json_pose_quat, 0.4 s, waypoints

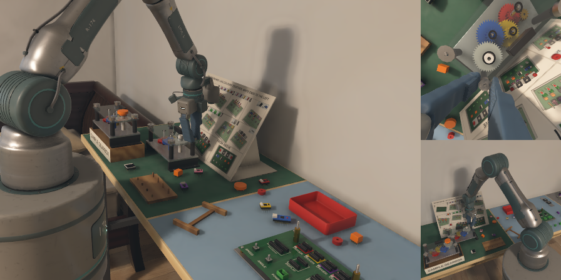R 411 426 901, 8 11 -99, 61 78 14, 22. Base. Camera 326 -850 1363, 10 93 -35, 99 -9 5
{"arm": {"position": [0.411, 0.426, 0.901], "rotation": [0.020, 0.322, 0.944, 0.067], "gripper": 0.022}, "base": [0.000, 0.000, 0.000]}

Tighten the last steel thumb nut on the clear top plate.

{"arm": {"position": [0.408, 0.431, 0.902], "rotation": [0.005, 0.120, 0.990, 0.071], "gripper": 0.032}}
